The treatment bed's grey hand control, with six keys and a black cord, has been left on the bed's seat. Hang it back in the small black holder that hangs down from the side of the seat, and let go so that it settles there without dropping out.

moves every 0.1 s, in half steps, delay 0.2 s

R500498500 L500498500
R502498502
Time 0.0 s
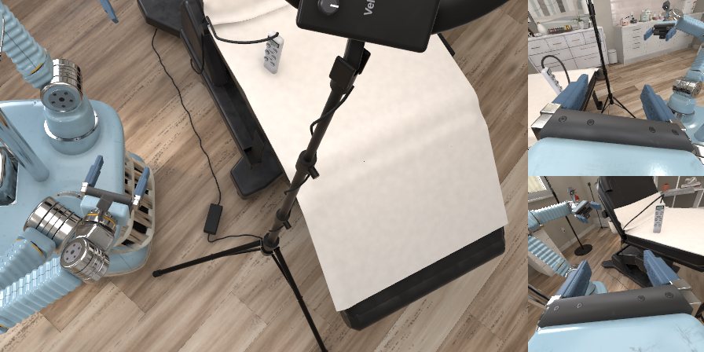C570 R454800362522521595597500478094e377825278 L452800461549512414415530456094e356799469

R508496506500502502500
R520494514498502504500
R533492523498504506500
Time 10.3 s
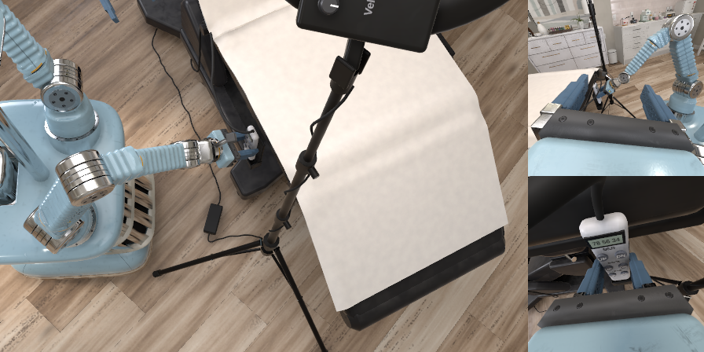C570 R530879410576553538545499410045e436794351 L452800461549512414415530456094e356799469

R508534504
R504534500
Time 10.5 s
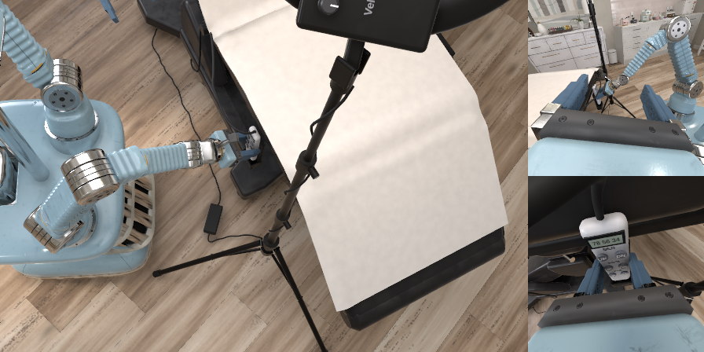C570 R531882410576553538545499411045e440796352 L452800462549512414415530456094e356799469

R500534500
R498530498e530518495
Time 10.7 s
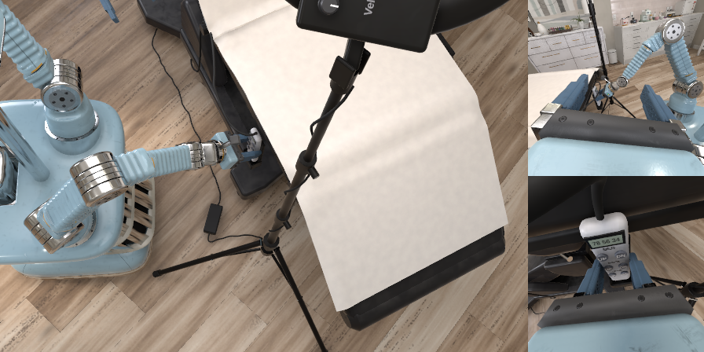C570 R532886411576553538545499410045e443798352 L452800461549512414415530456094e356799469

R498524498e526516491
R498512498502500500500
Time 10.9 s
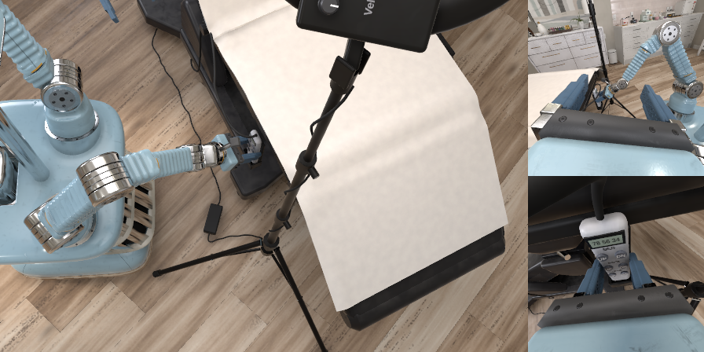C570 R532889411576553538545499411045e446800352 L452800462549512414415530456094e356799469

hold
hold
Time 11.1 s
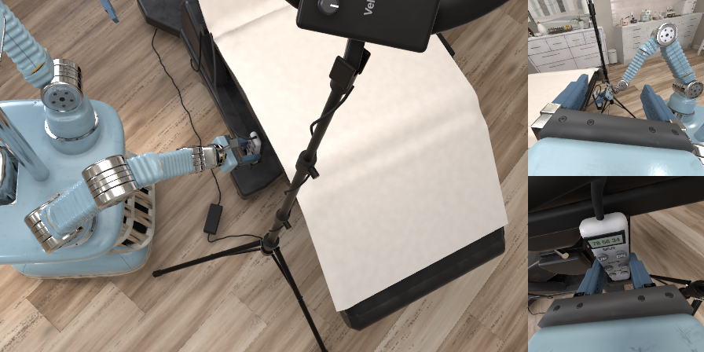C570 R532891411576553538545500410045e448801351 L452800461549512414415530456094e356799469

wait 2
R500498498500500500525
hold
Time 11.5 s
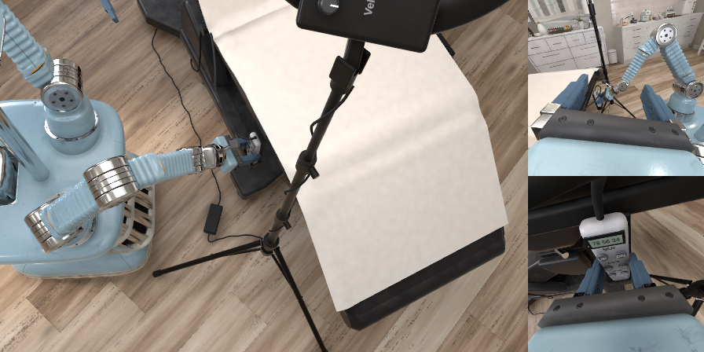C570 R532891411576553538545500410045e448801351 L452800461549512414415530456094e356799469

hold
hold
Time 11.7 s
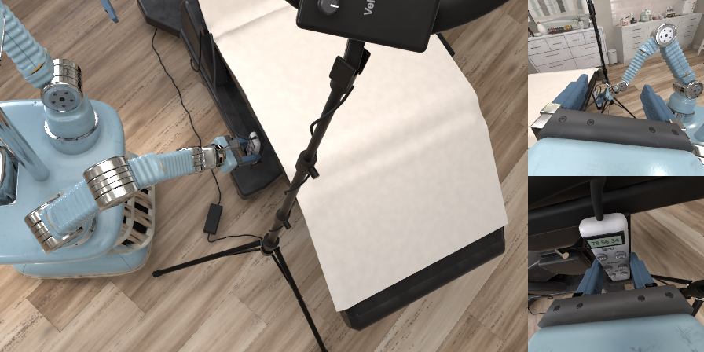C570 R532891411576553538544500410062e448801351 L452800461549512414415530456094e356799469

hold
hold
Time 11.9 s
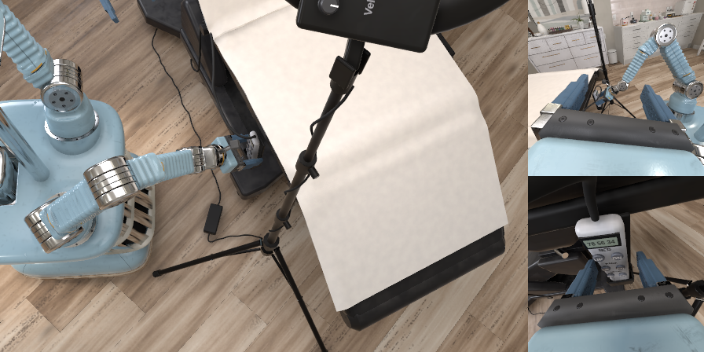C570 R532891411576553538545500410070e448801351 L452800461549512414415530456094e356799469

R496496498
R482498492
R466496483
R447494473
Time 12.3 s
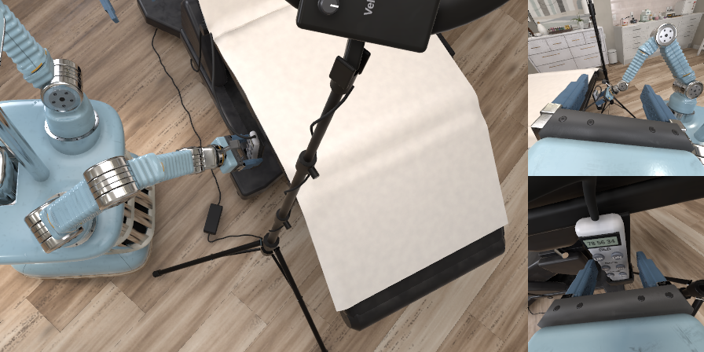C570 R530891410576553538545500410070e448801351 L452800461549512414415530456094e356799469

R435492466
R427490460
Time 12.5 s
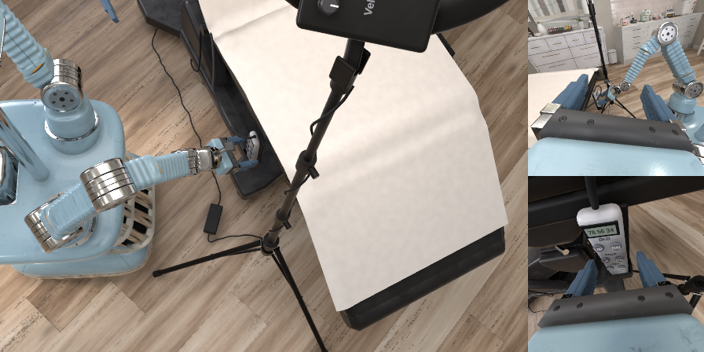C570 R526891407576553538544500410070e445799348 L452800461549512414415530456094e356799469

R425484458
R431480460
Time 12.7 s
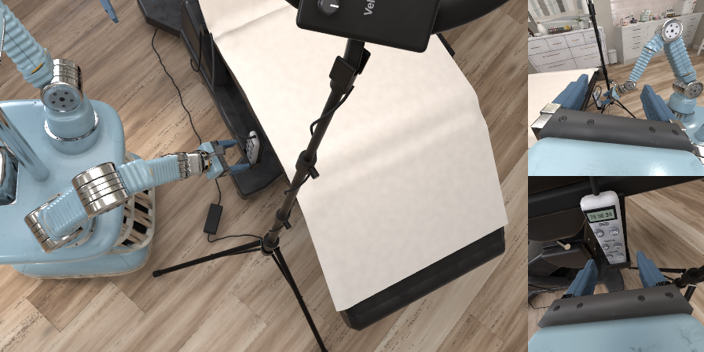C570 R517890402576553538544500410070e441797344 L452800461549512414415530456094e356799469

R439480466
R451484471
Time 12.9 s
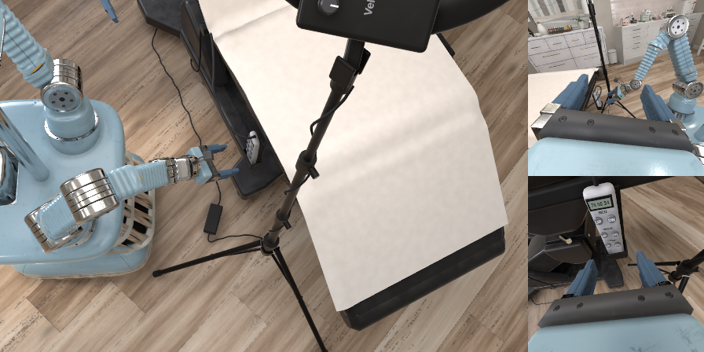C570 R510888399576553538545500410070e436794339 L452800461549512414415530456094e356799469

R463486477
R478490487
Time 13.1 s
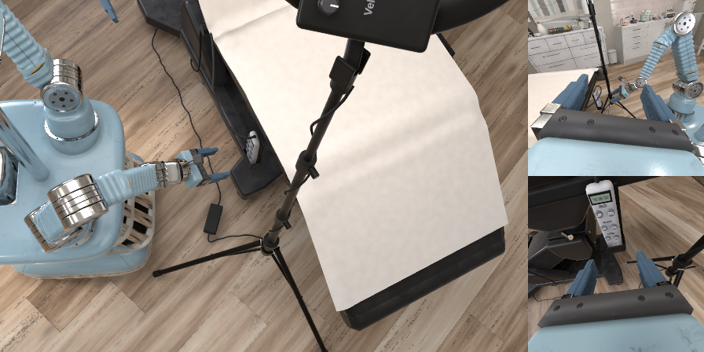C570 R505887396576552538545500410070e431793336 L452800461549512414415530456094e356799469

R492494496
hold
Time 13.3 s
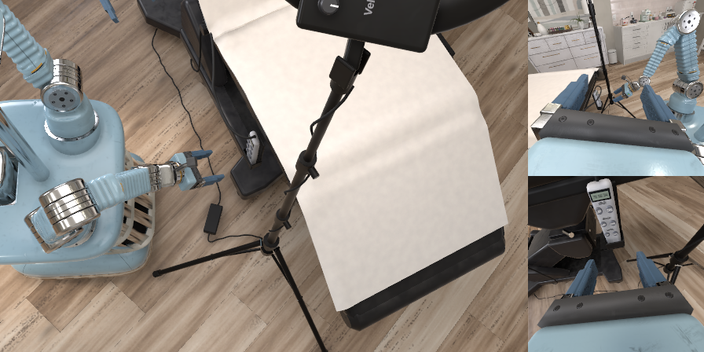C570 R503886395576552538545500410070e429792334 L452800461549512414415530456094e356799469

hold
hold
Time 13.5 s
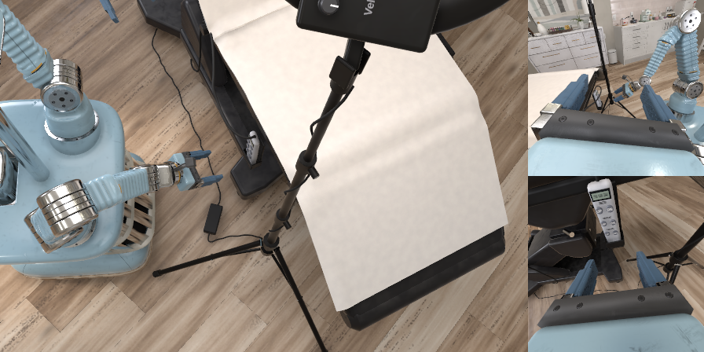C570 R503886395576553538545500410070e429792334 L452800461549512414415530456094e356799469

hold
hold
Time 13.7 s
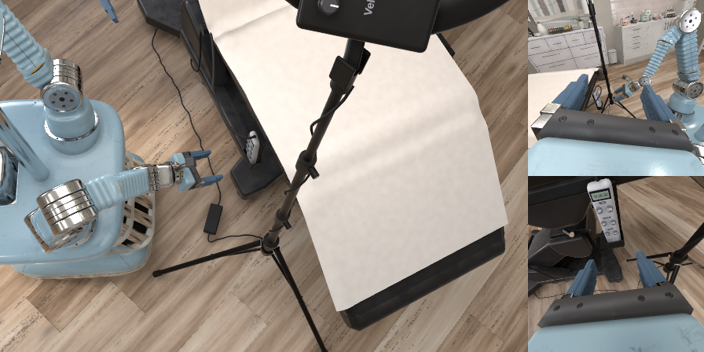C570 R503886395576553538545500410070e429792334 L452800461549512414415530456094e356799469

hold
hold
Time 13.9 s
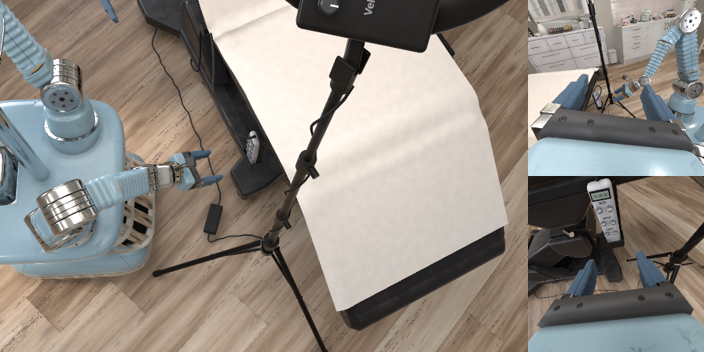C570 R503886395576553538545500410070e429792334 L452800461549512414415530456094e356799469

hold
hold
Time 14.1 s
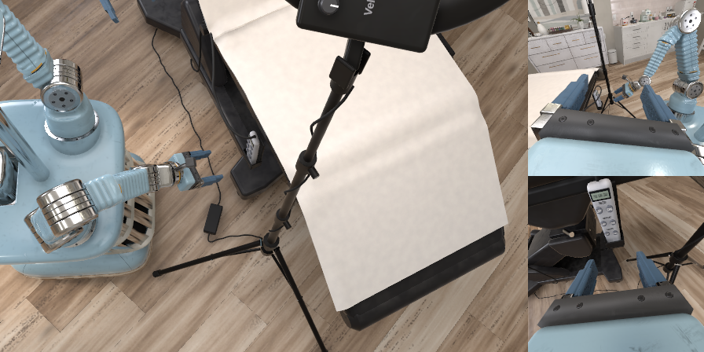C570 R503886395576553538545500410070e429792334 L452800461549512414415530456094e356799469

done
